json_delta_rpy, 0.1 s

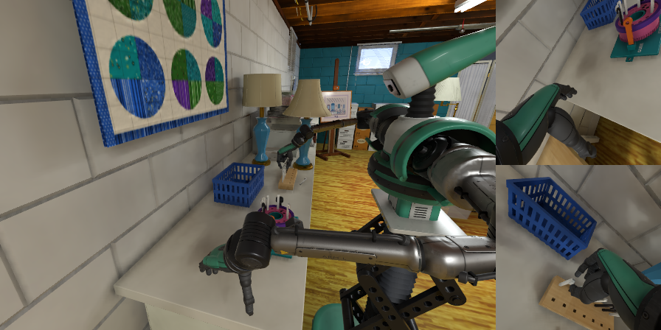R 452 -358 127, 0 -1 -100, 100 0 0, 9, tips 15 29 124, 15 62 125, 6 43 75, -10 40 66, -22 39 60. L 445 456 136, 0 1 -100, -77 63 1, 96, tips 15 17 120, 21 -111 122, 4 -112 123, -12 -112 118, -28 -109 99. Base. Camera 303 800 548, 28 -90 -34, -96 -29 -1

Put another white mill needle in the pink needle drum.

{"right": {"position": {"x": 0.1, "y": -0.6, "z": -4.7}, "rotation": {"roll": 0.2, "pitch": -0.1, "yaw": 0.0}, "grip": 0.07, "thumb": {"thumb_x": 0.6, "thumb_y": 2.8, "thumb_z": -0.5}, "index": {"index_x": 0.6, "index_y": -2.3, "index_z": -0.2}}}
